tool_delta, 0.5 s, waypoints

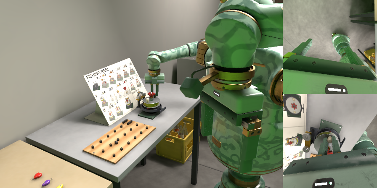R 56 564 1367, 0 100 0, 100 0 -5, 15. L 141 270 393, 0 100 0, -29 0 96, 110. Base. Camera 670, -1 38 92, 100 4 0

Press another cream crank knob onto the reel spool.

R501500498500500500515 L500500500 B500500500
